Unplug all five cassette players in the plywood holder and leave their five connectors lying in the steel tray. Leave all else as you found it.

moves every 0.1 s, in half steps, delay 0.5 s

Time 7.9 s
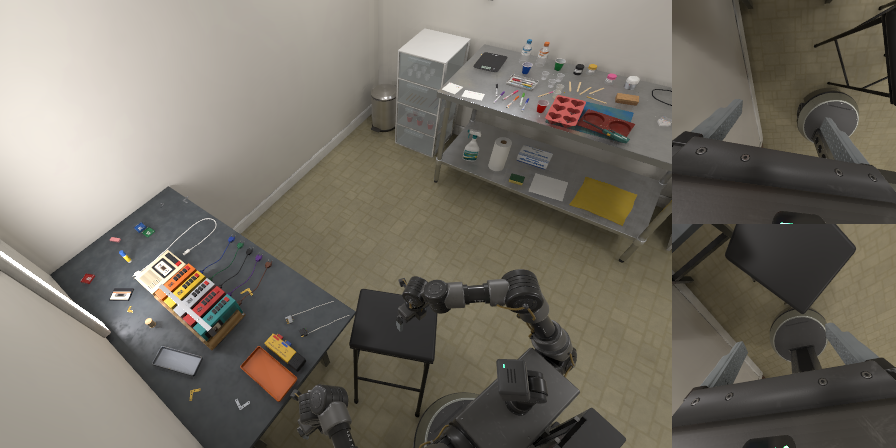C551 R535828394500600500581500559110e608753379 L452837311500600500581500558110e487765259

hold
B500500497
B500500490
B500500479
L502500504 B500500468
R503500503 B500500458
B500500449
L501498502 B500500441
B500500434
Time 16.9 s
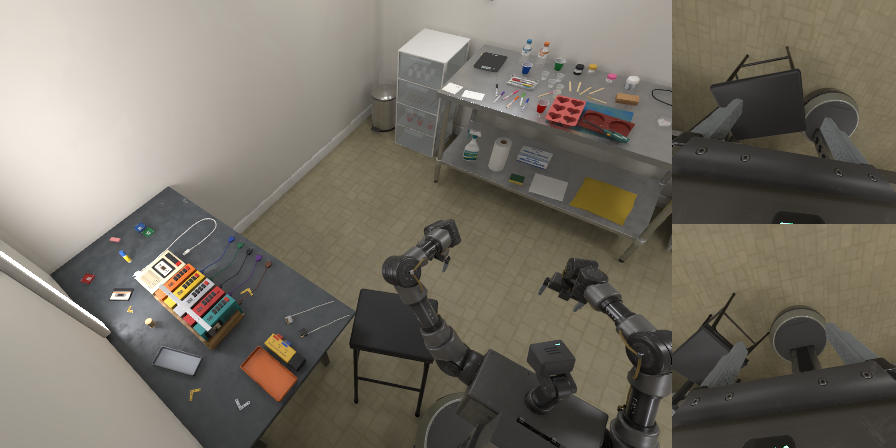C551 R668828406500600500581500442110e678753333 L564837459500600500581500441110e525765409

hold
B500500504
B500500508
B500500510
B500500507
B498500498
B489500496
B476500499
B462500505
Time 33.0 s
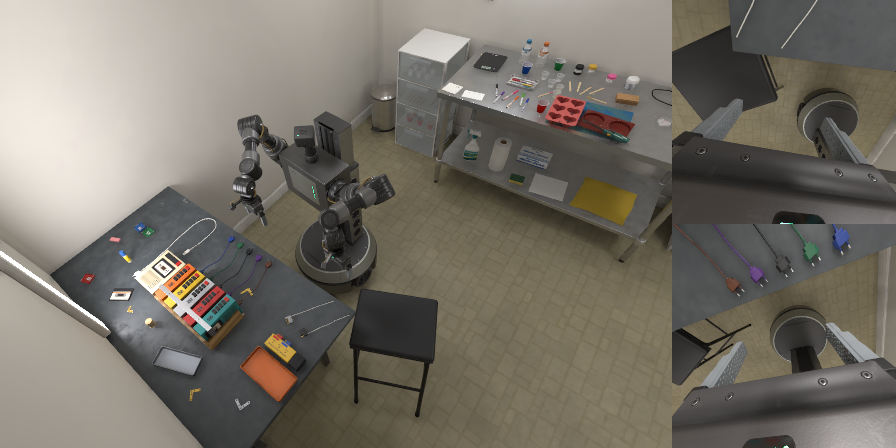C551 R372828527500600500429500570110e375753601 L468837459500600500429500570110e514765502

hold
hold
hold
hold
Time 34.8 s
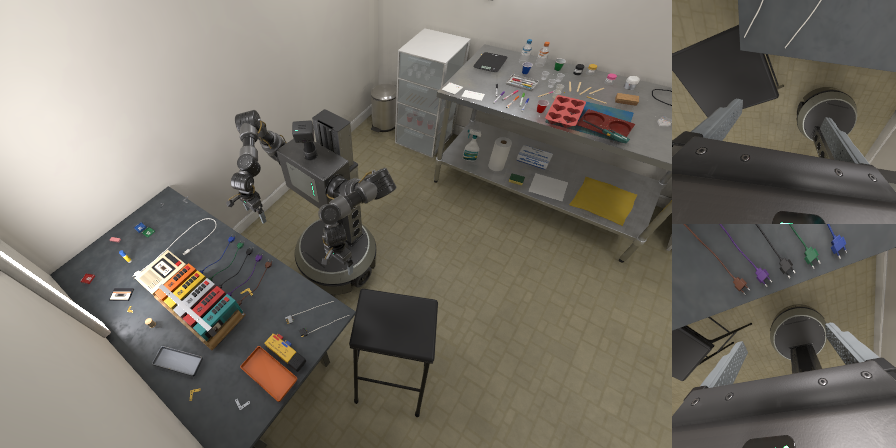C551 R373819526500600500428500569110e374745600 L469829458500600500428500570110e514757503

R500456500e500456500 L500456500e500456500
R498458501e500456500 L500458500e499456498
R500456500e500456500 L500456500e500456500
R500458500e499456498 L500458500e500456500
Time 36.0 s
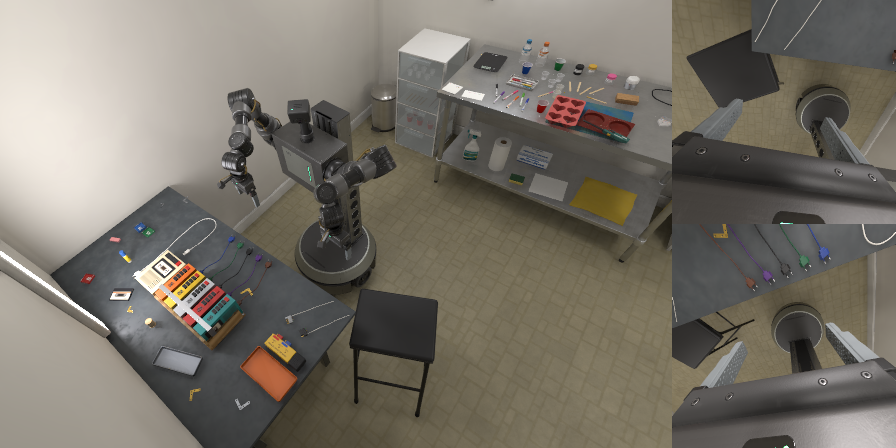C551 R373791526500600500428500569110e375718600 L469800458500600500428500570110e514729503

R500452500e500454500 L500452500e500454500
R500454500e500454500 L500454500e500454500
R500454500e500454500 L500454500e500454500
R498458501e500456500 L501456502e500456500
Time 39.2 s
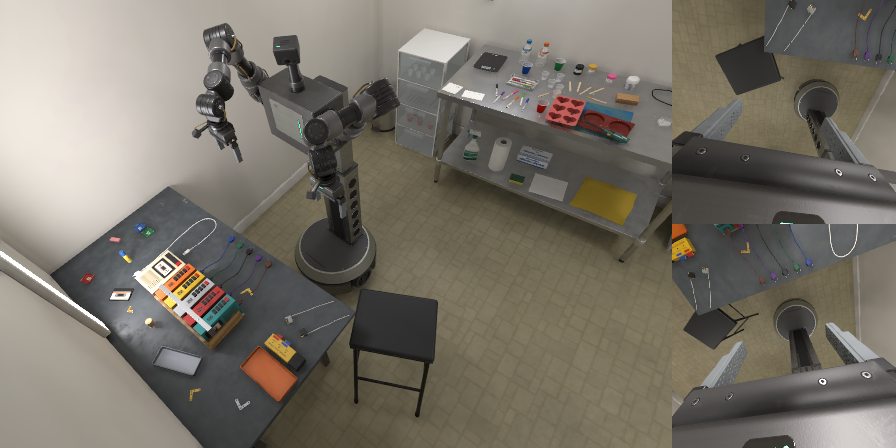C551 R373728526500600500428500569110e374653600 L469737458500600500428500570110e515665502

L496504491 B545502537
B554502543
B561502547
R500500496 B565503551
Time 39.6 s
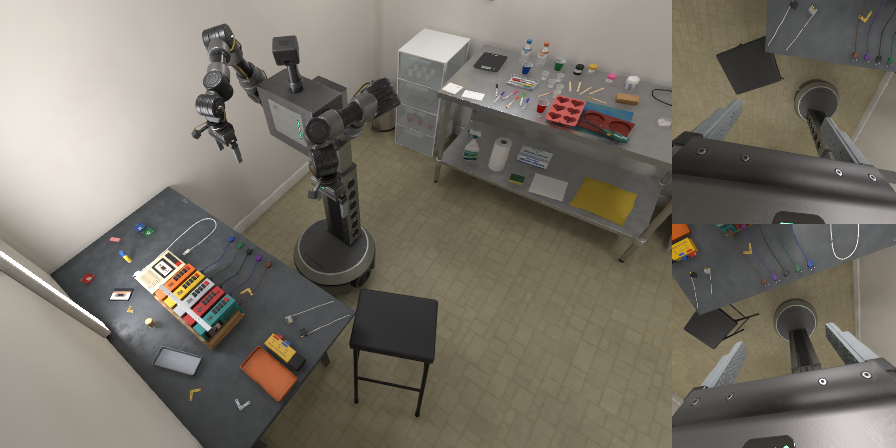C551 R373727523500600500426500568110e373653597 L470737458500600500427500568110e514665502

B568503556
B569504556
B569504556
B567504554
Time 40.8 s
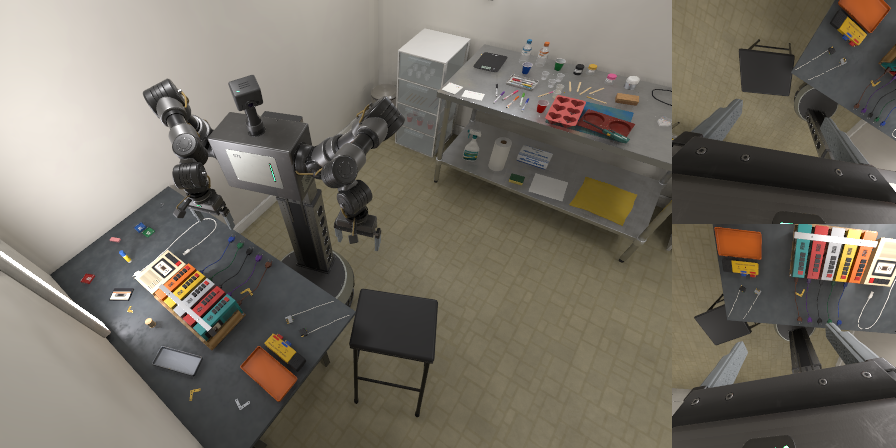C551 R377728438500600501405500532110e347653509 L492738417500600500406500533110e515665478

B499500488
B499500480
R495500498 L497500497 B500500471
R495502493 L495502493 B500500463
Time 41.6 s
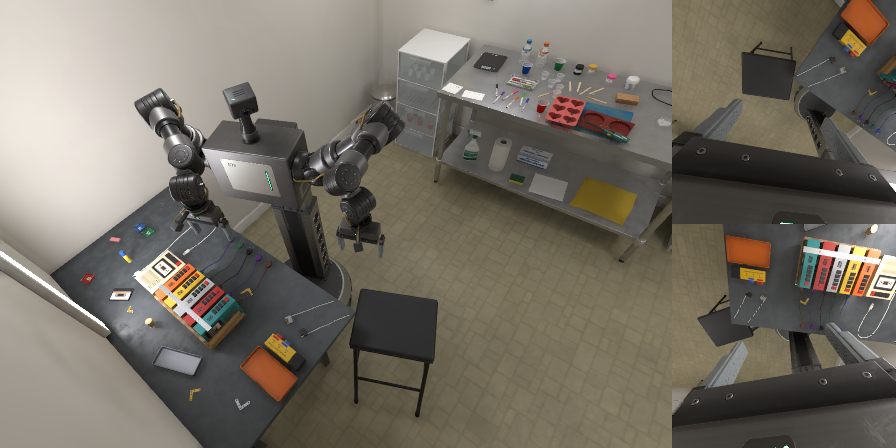C551 R376728428500600500405500530110e345653494 L492737410500600500405500531110e514665470

B500500428
R496500500 B500500426
L497500499 B500500420
B500500417
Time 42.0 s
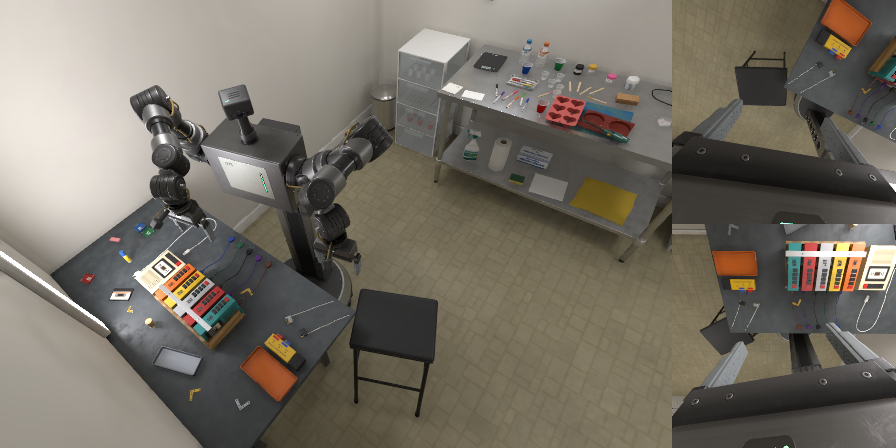C551 R361728432500600500410500543110e340653501 L473737398500600500410500543110e504665456

B500500415
B500501416
B500501414
B500501414
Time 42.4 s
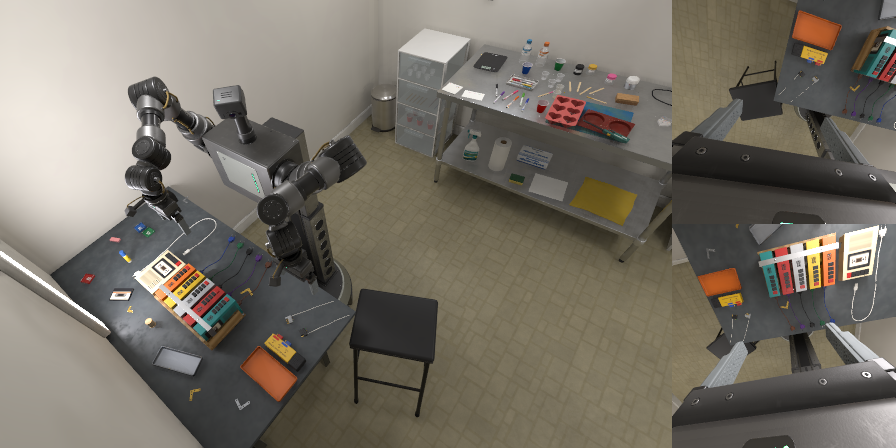C551 R339728443500600500421500561110e333653514 L442737386500600500421500561110e485665437

L500500500 B501501416
B501501418
B500501421
B500501427
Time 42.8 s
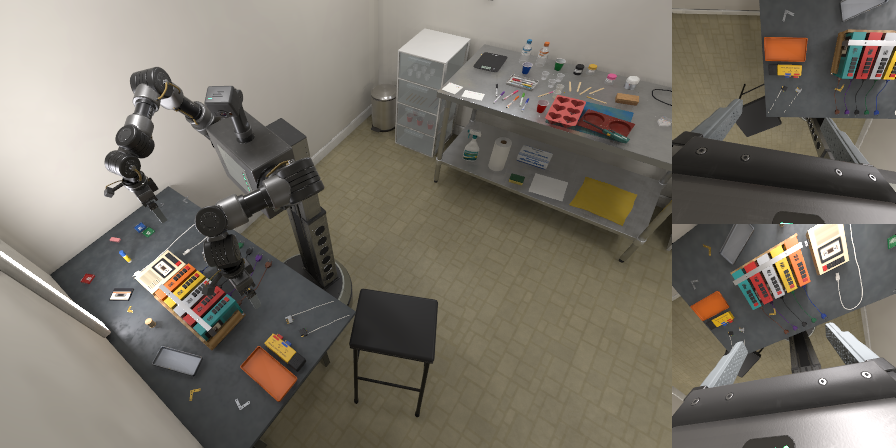C551 R317728461500600500438500579110e329653532 L403737381500600500438500579110e458665420

B500501432
B500501437
B500501444
L504500498 B501501451
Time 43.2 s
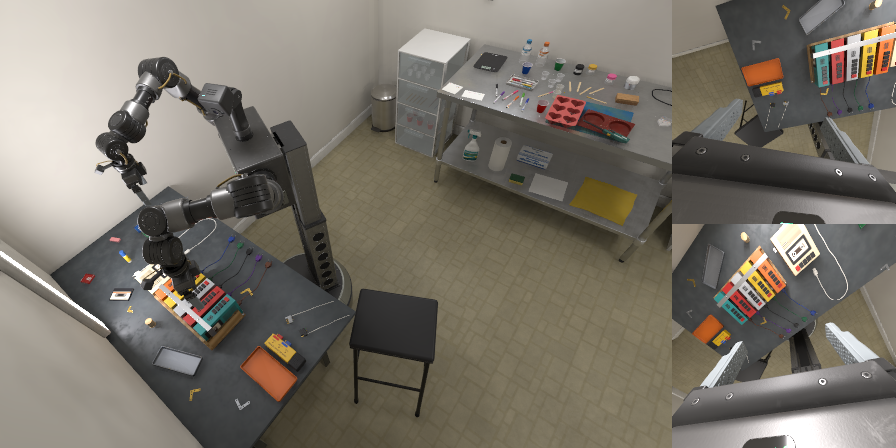C551 R301728483500600500459500591110e330653549 L364737385500600500460500591110e427665409

R501500497 B501501458
B501501466
B500501474
B500501483
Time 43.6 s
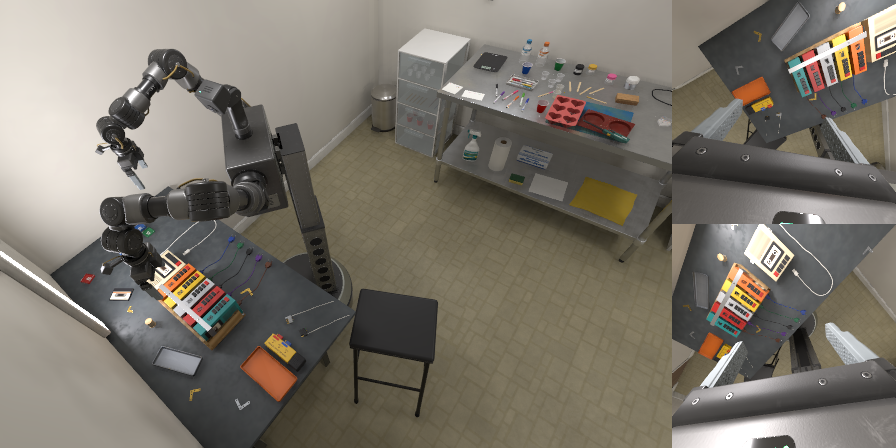C551 R292728504500600500478500597110e334653564 L335737395500600500478500598110e400665407

R504498498 L505498498 B500501491
hold
hold
L500502500
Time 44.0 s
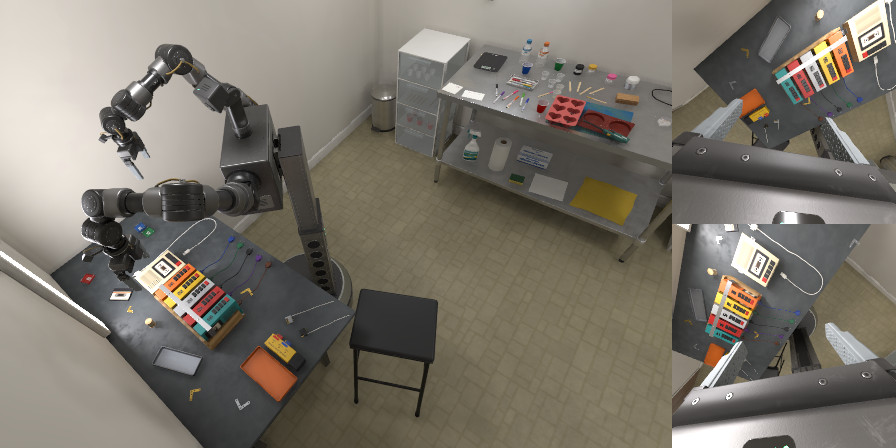C551 R289728517500600500489500599110e337653572 L319737404500600500489500599110e384665408

hold
hold
hold
hold
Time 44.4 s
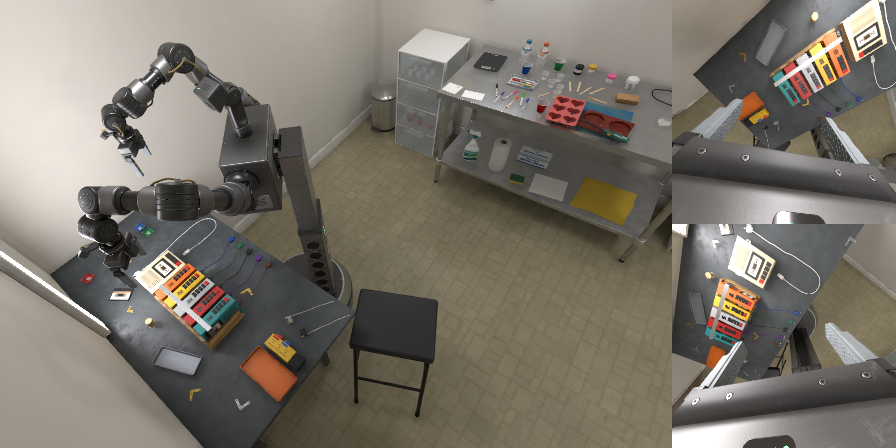C551 R289728519500600500492500600110e338653574 L316737405500600500492500600110e380665408

hold
hold
R500494500e500494500 L500494500e500494500
R500478500e500478500 L500478500e500478500
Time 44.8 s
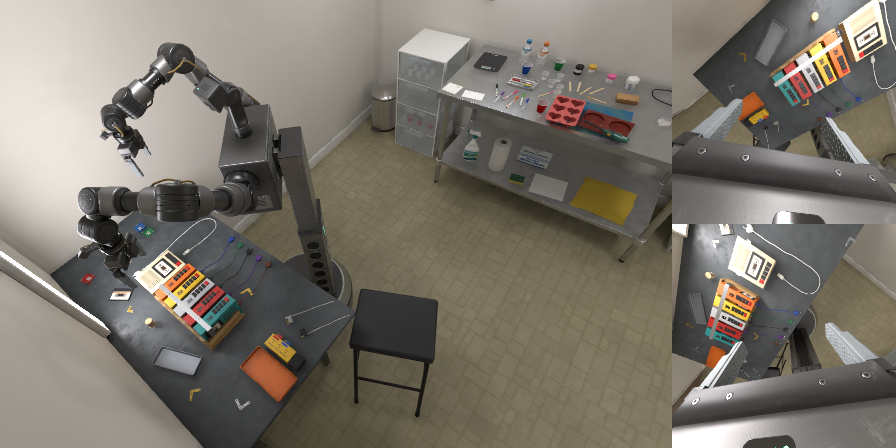C551 R289728519500600500491500600110e338653574 L316737405500600500492500600110e380665408

R501460502e500462500 L501460502e500460500
R501448502e502452499 L501448502e501450502
R501448502e502452499 L501448502e499450503
R501456502e500454500 L500454500e499456498
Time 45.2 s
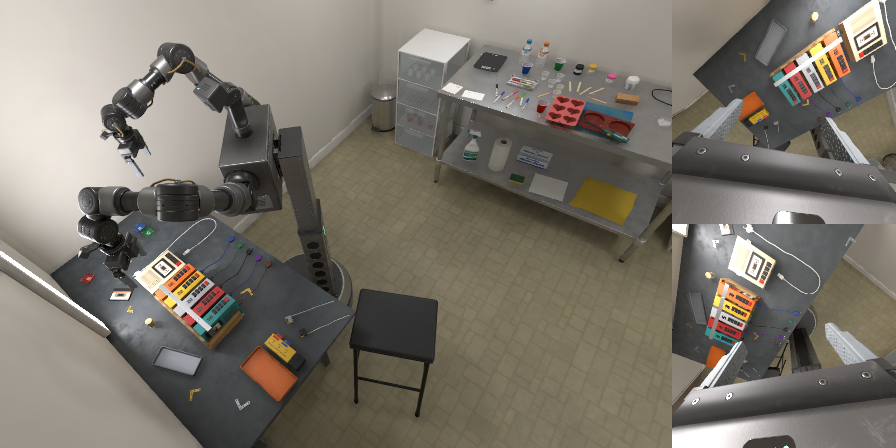C551 R289728519500600500491500600110e338653574 L316737405500600500492500600110e380665408

R500472500e496466502 L500470500e500468496
hold
hold
hold
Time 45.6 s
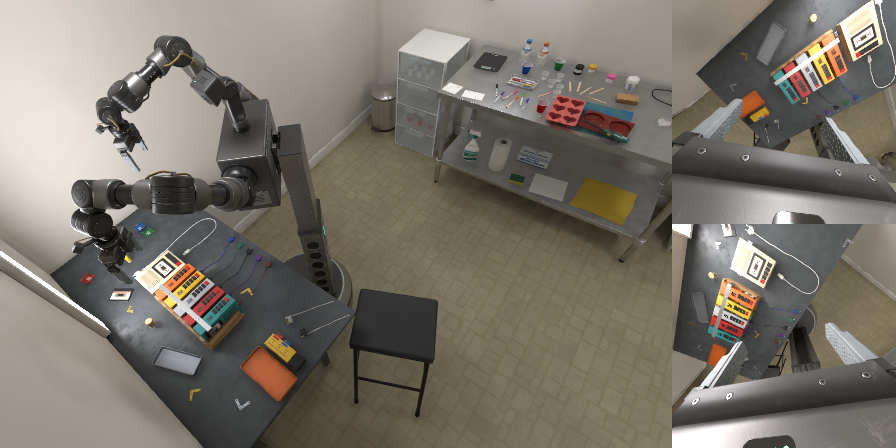C551 R289720519500600500491500600110e339647574 L316729405500600500492500600110e380659409

hold
hold
R501498502
L500504500
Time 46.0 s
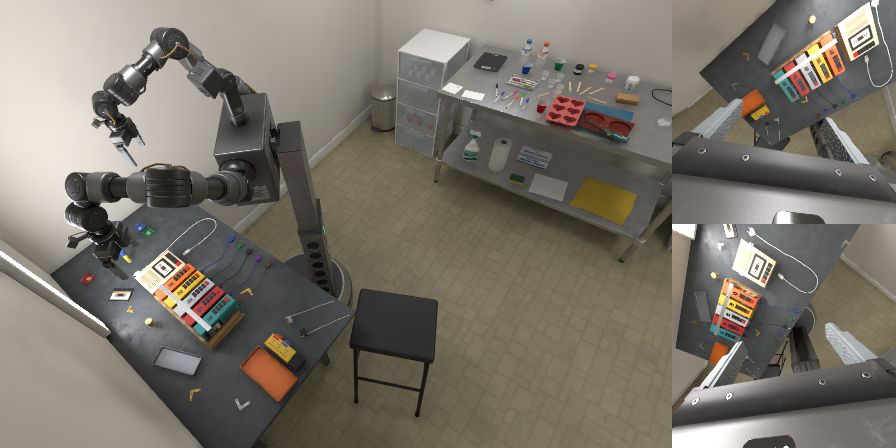C551 R289715519500600500491500600110e338640574 L316724405500600500492500600110e380652408

L496516495502504499500
L492534492502510499500e490508491
L488554488504516498500e486514489
L487576486506520499500e484520483
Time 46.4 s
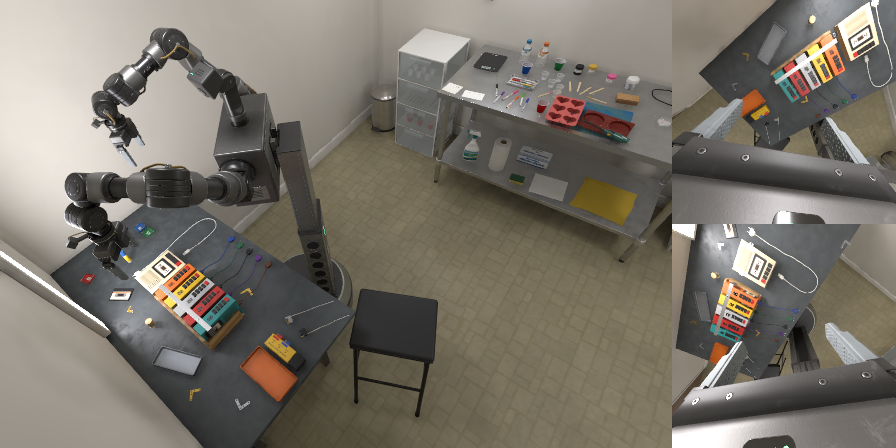C551 R289715519500600500491500600110e338640574 L316724405500600500492500600110e380652408

L486598484509526500500e479530477
L490612487510530502500e478534470
L499632492512532503500e476542467
L506644499518532505500e476548465
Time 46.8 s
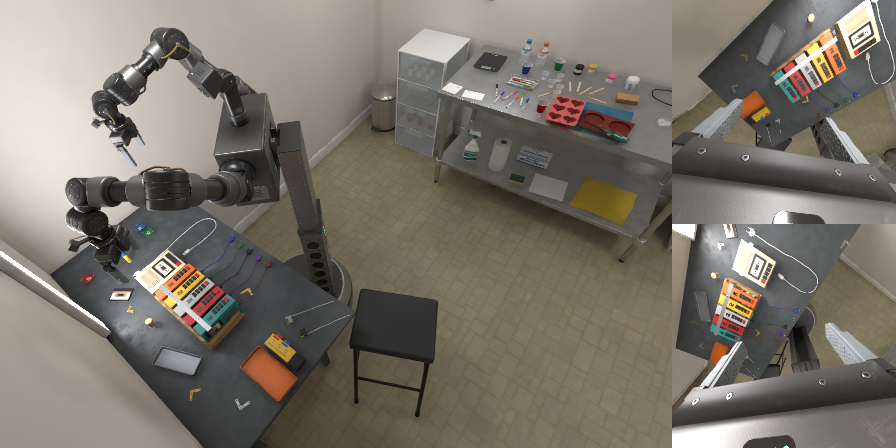C551 R289715519500600500491500600110e338640574 L315729404500600501496499600110e379653407

L519654509521532508500e477556464
L530658519523530512500e481560462
L544656531524526515500e485564461
L557650540527520516500e487568462
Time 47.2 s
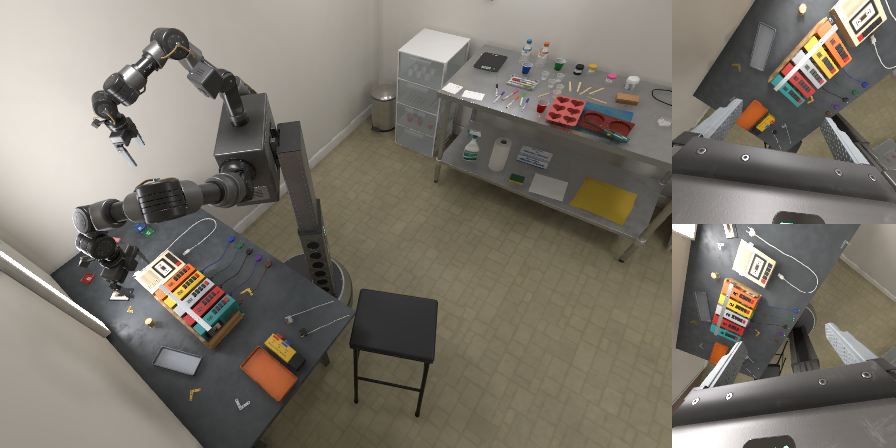C551 R289715519500600500491500600110e338640574 L313748402501600507514493599110e374658403

L567636547528514518500e493568464
L576622552525506522500e500570465
L580604552524500524500e505568467
L581586549519492524500e509566470
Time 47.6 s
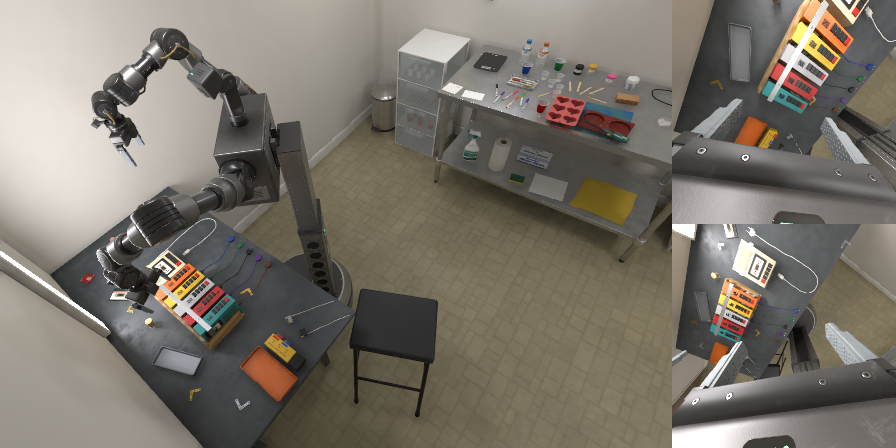C551 R289715519500600500491500600110e338640574 L317779404499598521535481592110e369668396

L581570540514486522500e512564473
L579552531509480520500e514558476
L577538521504478518500e522556480
L572526510499476513500e523548483
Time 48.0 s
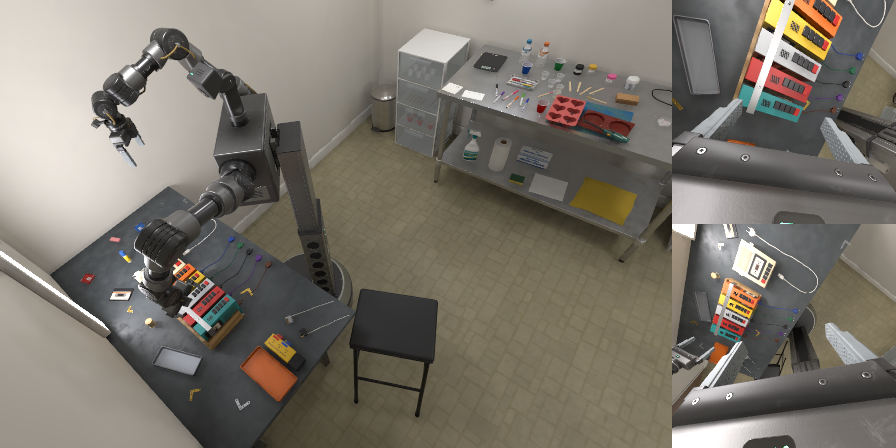C551 R289715519500600500491500600110e338640574 L330805413489592538546471584110e367682389

L565518499496474511500e522544486
L562512492492476508500e517538488
L556506488492478506500e517532490
L546502486491480504500e518526492
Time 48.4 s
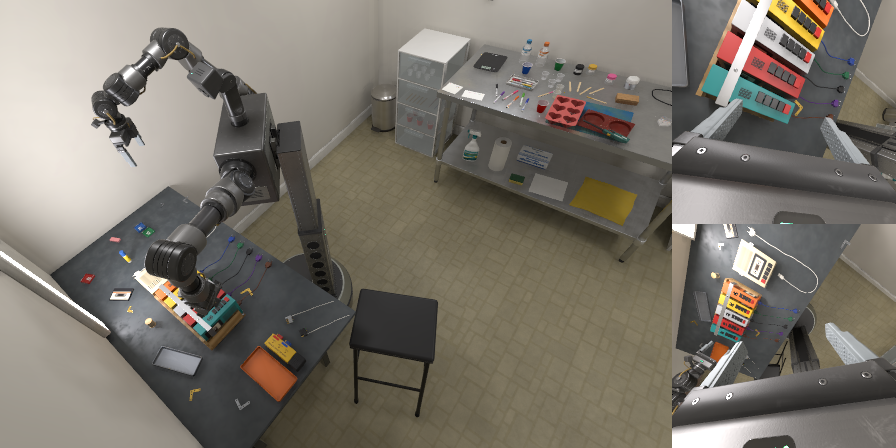C551 R289715519500600500491500600110e338640574 L346818420472585544542469585110e369694384

L538502487492484501500e517522495
L528500490494488501500e509514496
L516500493
L507500497498496501500
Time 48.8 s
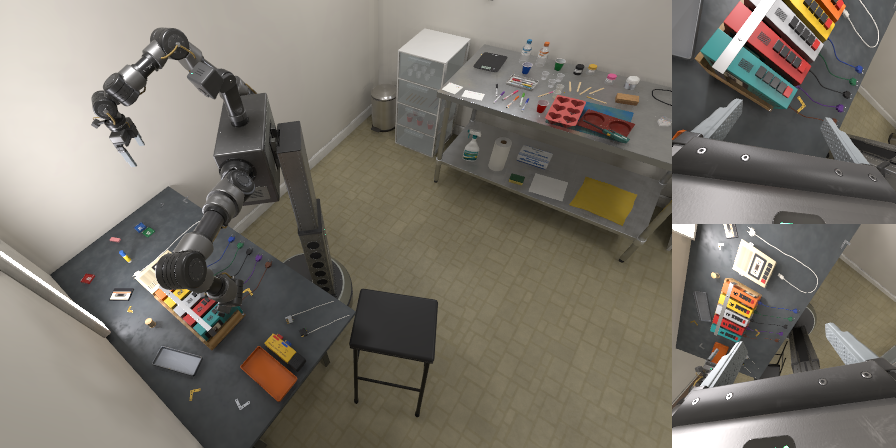C551 R289715519500600500491500600110e338640574 L359822420460584536529475592110e373703381

L502500499
hold
hold
hold
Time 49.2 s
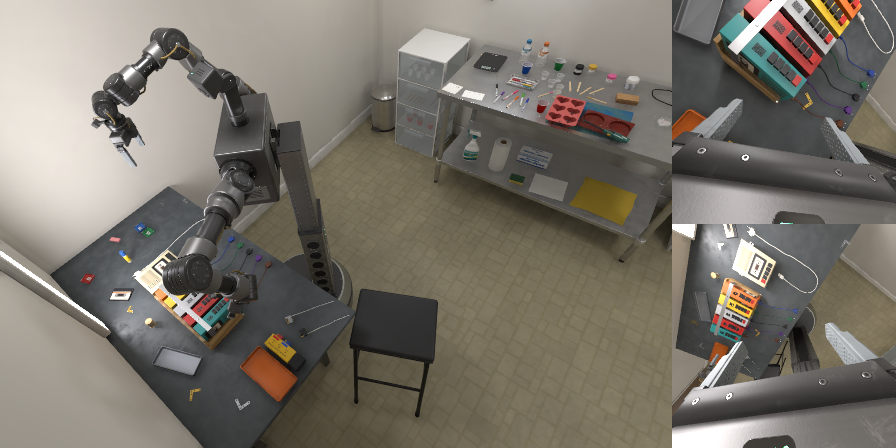C551 R289715519500600500491500600110e338640574 L366822417456585527520480596110e376707380

hold
hold
L499498503
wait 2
L500500500
hold
L502506505498498501482
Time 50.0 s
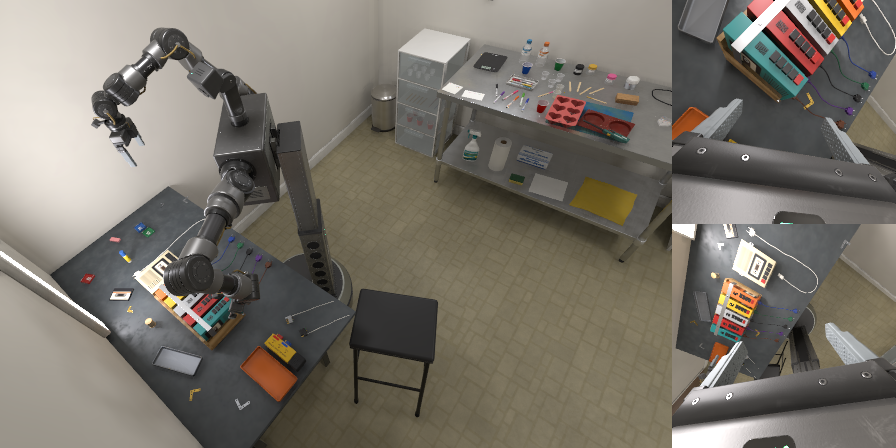C551 R289715519500600500491500600110e338640574 L366822417455585526519480596110e376708380

L510524517498492505500e555538491
L516544532496484511464e595572486
L519562544494476516500
L519566548490468517467
L514562546488464516500
L507550541488462512478
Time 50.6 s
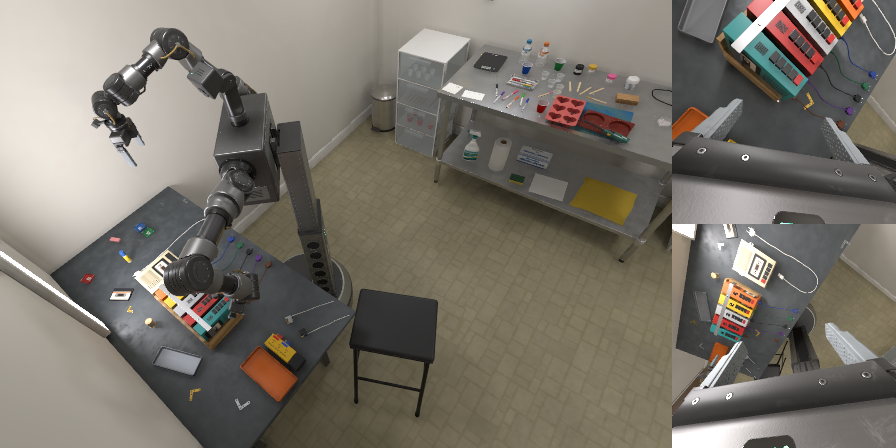C551 R289715519500600500491500600110e338640574 L366822417455585526519481596110e377708380

L503542536488460508500
L500536530489460505500
L499530527490460502500
L495526524493458499500e587598582
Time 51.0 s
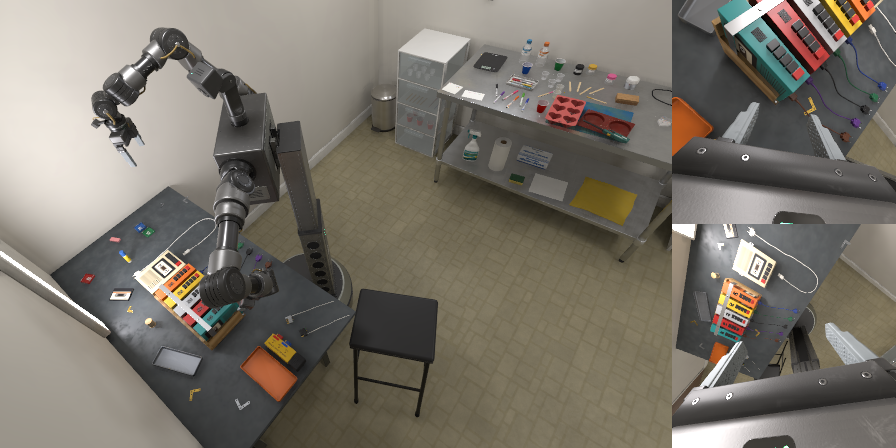C551 R289715519500600500491500600110e338640574 L369833425444581515505486599061e398727379

L493524525494458496500e591594597
L491522524497458493500e592588613
L487520525499460492500e579588625
L483522525502460490500e565588637
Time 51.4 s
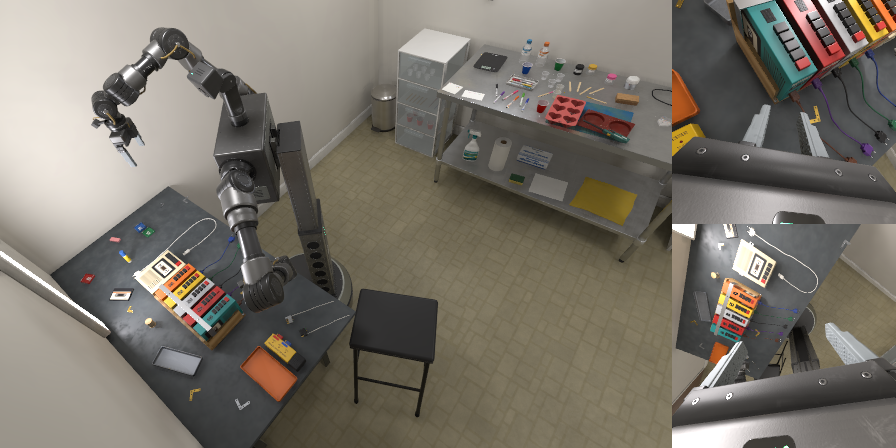C551 R289715519500600500491500600110e338640574 L370842432438578493480493598039e419752388

L478524525507464486500e541588642
L471526524510466487500e518586643
L462526519510468489500e494586638
L459526512508472492500e476576629
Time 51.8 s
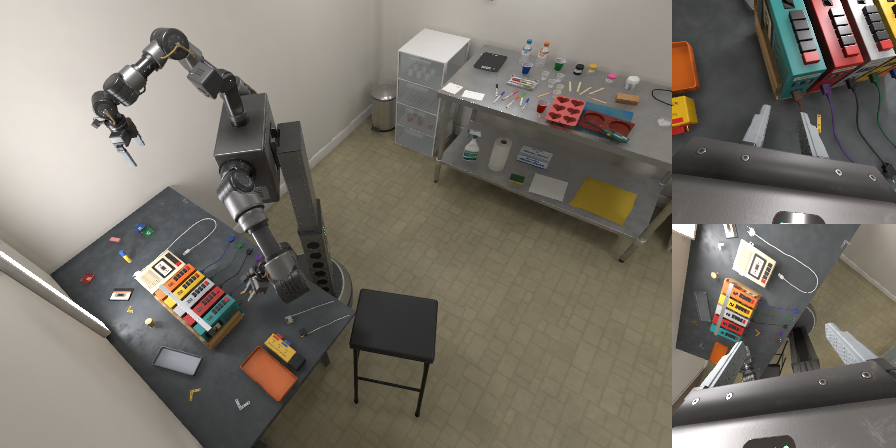C551 R289715519500600500491500600110e338640574 L369847436445579473454498589039e436770406

L457526502505478496500e469560603
L466524493499486498500e473540571
L482514493e484520538
hold
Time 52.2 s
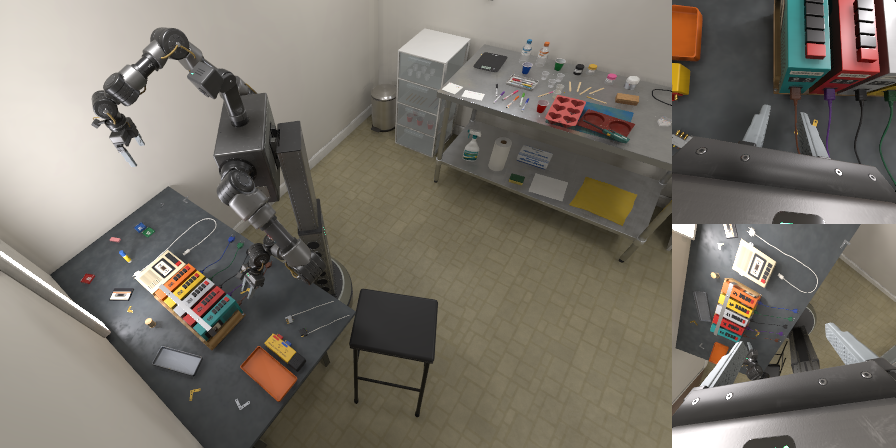C551 R289715519500600500491500600110e338640574 L365851441459584464433499574039e444787433

L502500499500500500500
hold
L500500500
L494510492e500496491
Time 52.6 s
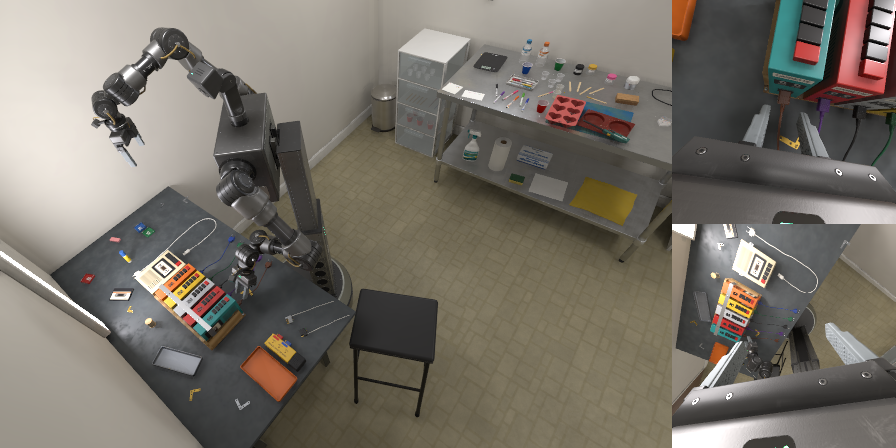C551 R289715519500600500491500600110e338640574 L357857442469587461422500563039e439800454

L490524483e501494482
L489532476500498500500e500492470
L489532476
L491522484
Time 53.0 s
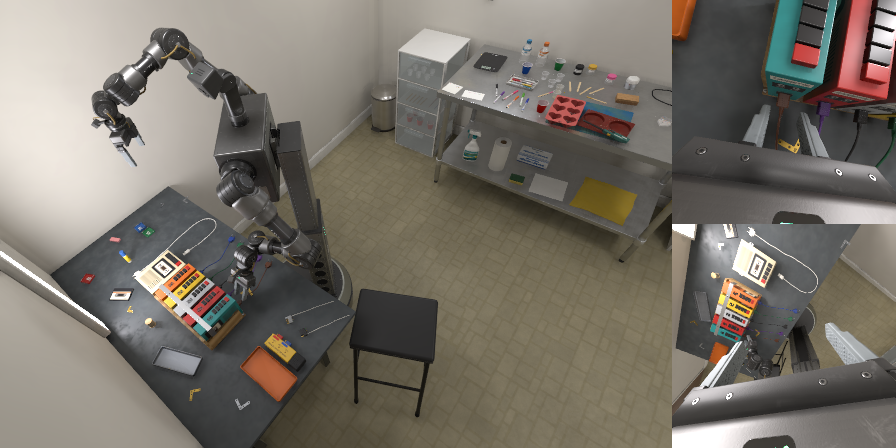C551 R289715519500600500491500600110e338640574 L356857441469587461422500562039e438800456

hold
hold
L501498502500500500462
hold
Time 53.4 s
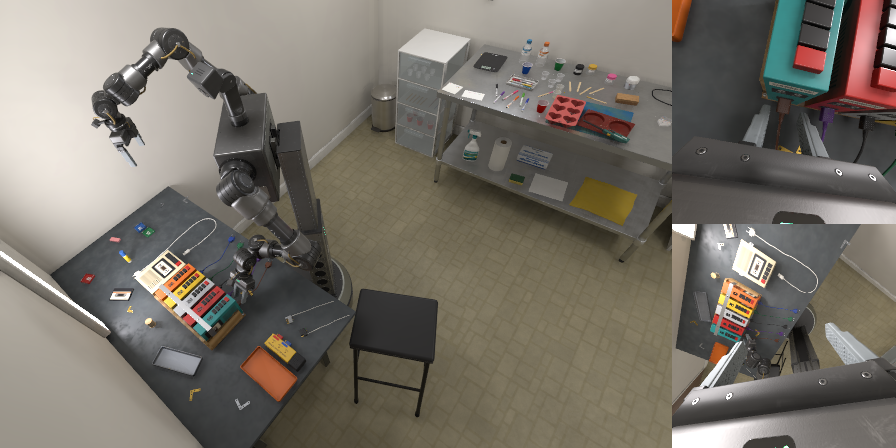C551 R289715519500600500491500600110e338640574 L355861439469587460421501562039e438800453

hold
hold
hold
hold
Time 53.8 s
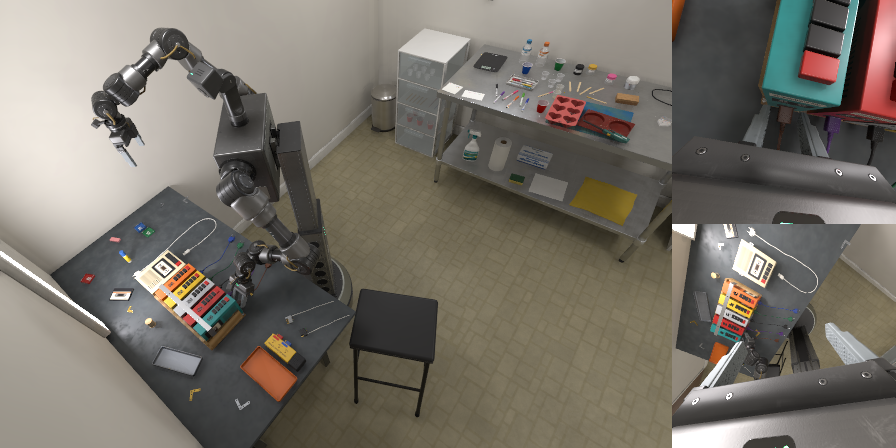C551 R289715519500600500491500600110e338640574 L354864437469587460421500561039e438799449

hold
L505500507
L510500513
L518500521
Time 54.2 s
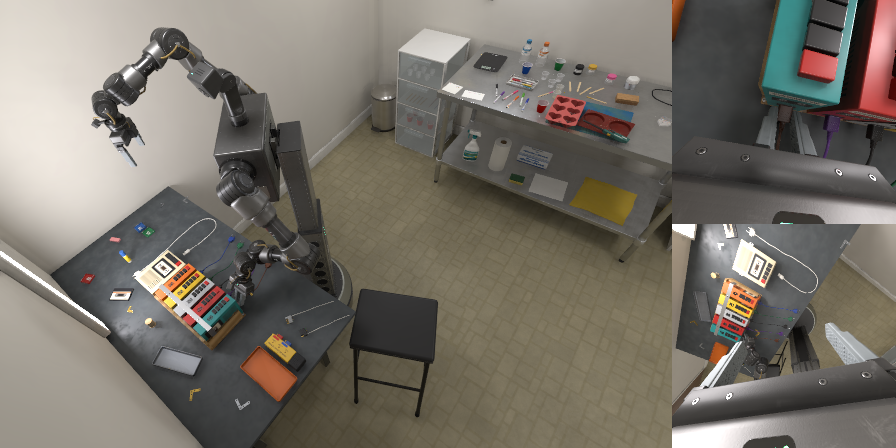C551 R289715519500600500491500600110e338640574 L354864437469587460421500561019e438799449

L524498529
L522498530
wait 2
L499502498
hold
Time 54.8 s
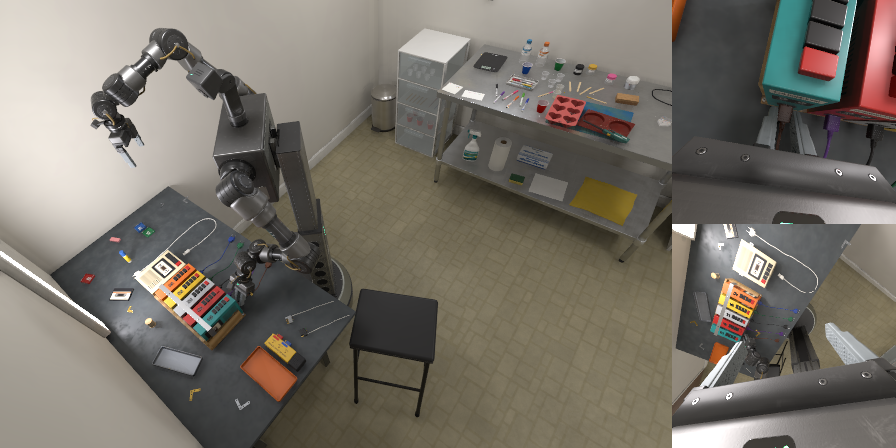C551 R288715519500600500491500600110e338640574 L354864437469586459421500561019e438799451

hold
hold
L516484493503506501500
L531468482503512503500
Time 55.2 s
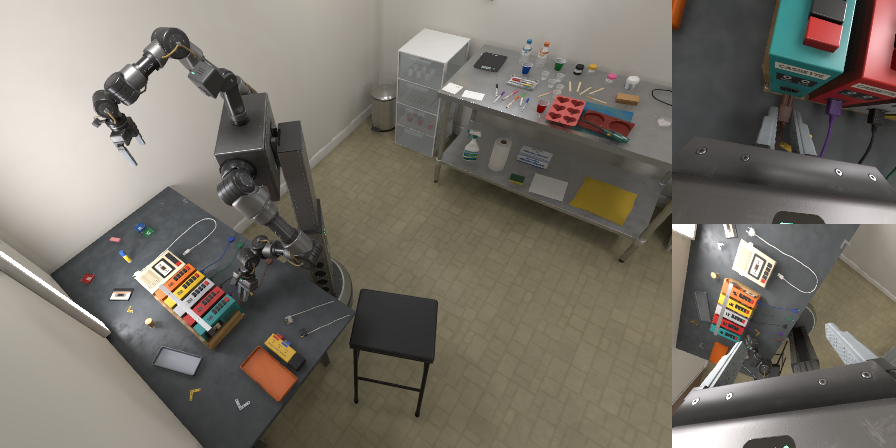C551 R289715520500600500491500600110e338640574 L357864441469586460421500561019e440799454

L544460472507520501500
L546460471508524499500
L545466473510530493500
L541470480509534490500
